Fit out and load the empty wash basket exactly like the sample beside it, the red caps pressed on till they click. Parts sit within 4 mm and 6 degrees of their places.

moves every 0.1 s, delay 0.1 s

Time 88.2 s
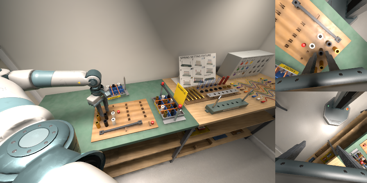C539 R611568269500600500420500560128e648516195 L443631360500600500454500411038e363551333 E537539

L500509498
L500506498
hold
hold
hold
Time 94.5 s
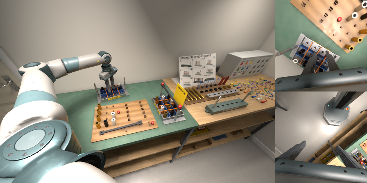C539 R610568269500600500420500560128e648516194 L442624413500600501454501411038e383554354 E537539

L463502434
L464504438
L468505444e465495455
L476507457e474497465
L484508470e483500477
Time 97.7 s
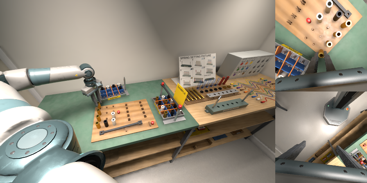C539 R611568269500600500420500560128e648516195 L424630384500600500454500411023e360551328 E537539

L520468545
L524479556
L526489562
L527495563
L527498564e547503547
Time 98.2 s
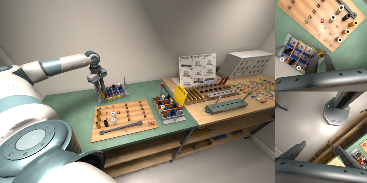C539 R611568269500600500420500560128e648516195 L432618401500600499454499411023e371552342 E537539

Re501502502 L527500563e550502545
L525502560
L522505553
L516507540
L511508526
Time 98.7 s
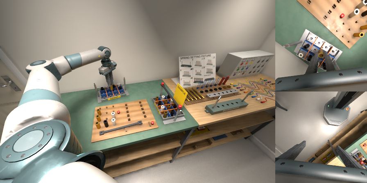C539 R610569269500600500420500560128e648516194 L442619427500600499454499411023e390554359 E537539

L505506513
hold
L500500501
hold
hold
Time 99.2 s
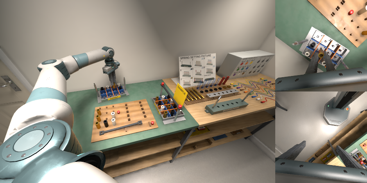C539 R610568269500600500420500560128e648516194 L445622434500600500454500411023e396555363 E537539

hold
L501503498
L501509498
L501517498
L500522498
L500522499
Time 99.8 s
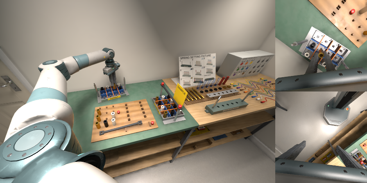C539 R610569269500600500420500560128e648516194 L445626434500600500454500411023e396556363 E537539

L500520499
L500517499
L500515498
L500512498
L500509499
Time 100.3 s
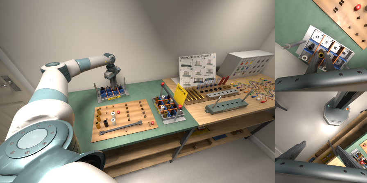C539 R610569269500600500420500560128e648516194 L445634434500600500454500411023e397558364 E537539

hold
hold
hold
L500500498500500500510
L500500498500500500509
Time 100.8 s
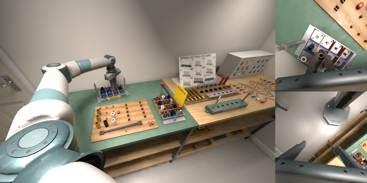C539 R610569269500600500420500560128e648516195 L445636434500600500454500411023e397559364 E537539

L500499499
L500498499
L500497499
L500494498
L500490498
L499480496
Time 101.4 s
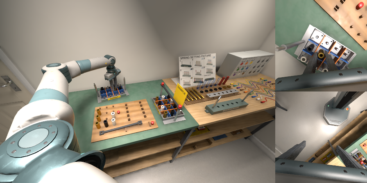C539 R610569269500600500420500560128e648516194 L445636434500600500454500411032e397559364 E537539

L498472490500500500506
L494468475
L489471459
L485480446
L483488439
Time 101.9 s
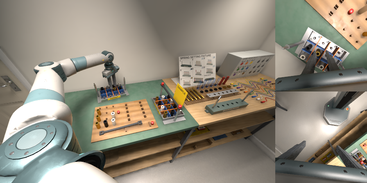C539 R610569269500600500420500560128e648516194 L443627427500600500454500411038e390556360 E537539

L483496436
L482500434
L482503433
L482503433
L482504433
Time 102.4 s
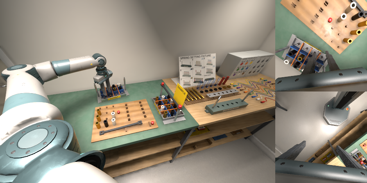C539 R610569269500600500420500560128e649516195 L436625403500600501454501411038e373553345 E537539

L483505434e469495460
L484505439e472496462
L486505446e477498465
L490503458
L493503470
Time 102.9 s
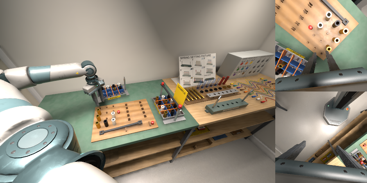C539 R611568269500600500420500560128e649516195 L429626376500600501454501411038e359550326 E537539

L496501482
hold
hold
hold
hold
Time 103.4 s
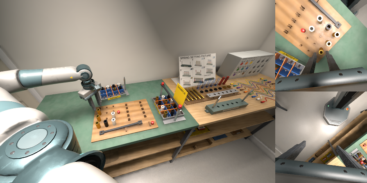C539 R611568269500600500420500560128e649516195 L428627371500600500454500411038e357550323 E537539

L500503499
L500507499
L500514499
L500518499
L500518499
L500515499
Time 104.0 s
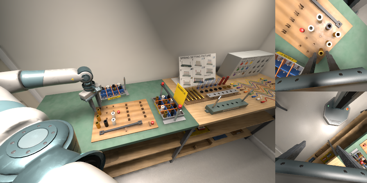C539 R611568269500600500420500560128e649516195 L428631371500600500454500411038e358550324 E537539

L500510498
L500505498
hold
L500500499
hold
